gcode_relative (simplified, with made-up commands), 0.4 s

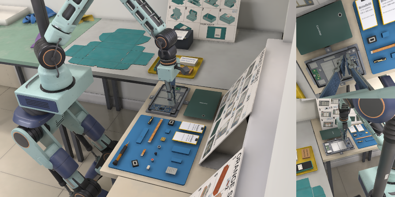R 495 129 824, 5 0 -100, -6 -100 0, 5. Base. Camera 889 -959 1642, -35 75 -57, 93 37 -8

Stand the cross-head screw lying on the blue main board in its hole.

G91 G1 X2.4 Y-5.9 Z-6.7 A0.1 B0.0 C4.9 S7.0
